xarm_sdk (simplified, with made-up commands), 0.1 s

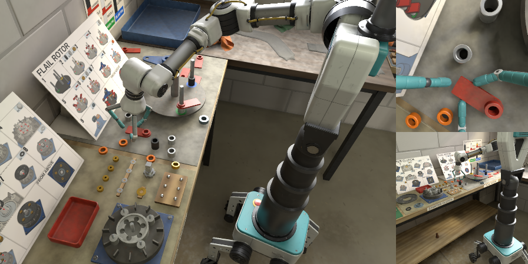R 617 125 786, 19 3 -98, -96 -18 -19, 43, tips 0 -28 168, 24 14 168, -25 14 168. Base. Camera 112 736 1624, 24 -64 -73, -91 -41 5
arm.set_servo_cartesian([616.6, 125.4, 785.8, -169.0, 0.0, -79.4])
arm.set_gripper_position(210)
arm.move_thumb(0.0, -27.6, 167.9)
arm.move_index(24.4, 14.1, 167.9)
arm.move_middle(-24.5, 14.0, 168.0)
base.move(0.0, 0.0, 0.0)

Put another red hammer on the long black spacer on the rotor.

arm.set_servo_cartesian([616.5, 125.0, 782.9, -169.0, 0.0, -79.4])
arm.set_gripper_position(107)
arm.move_thumb(0.0, -16.7, 167.9)
arm.move_index(14.4, 8.1, 167.9)
arm.move_middle(-14.5, 8.0, 168.0)
base.move(-0.1, 0.0, 0.0)
